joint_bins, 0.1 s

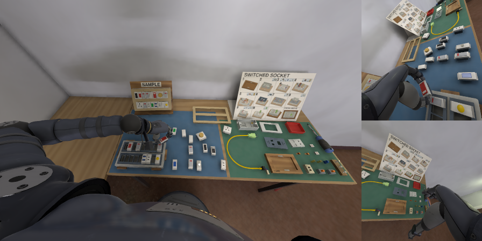R joints 88 112 -69 129 -97 73 -146, 360 -470 351, 0 0 -100, 97 -25 0, 96, tips 15 -12 123, 21 106 124, 4 106 125, -13 107 122, -28 104 102. L joints 45 66 -74 130 43 -49 28, 395 173 99, -1 1 -100, -73 68 1, 41, tips 15 -18 124, 23 -74 125, 6 -74 125, -10 -41 58, -22 -41 52. Torso joints 753. Base. Camera 122 17 656, 59 14 -80, 23 -97 0

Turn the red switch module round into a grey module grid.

128 128 128 128 128 128 128 255 128 128 128 128 128 128 128 128 128 128 128 128 128 128 128 137 131 122 120 166 134 76 69 128 128 128 128 128 128 128 128 128 128 128 128 128 128 128 128 128 128 128
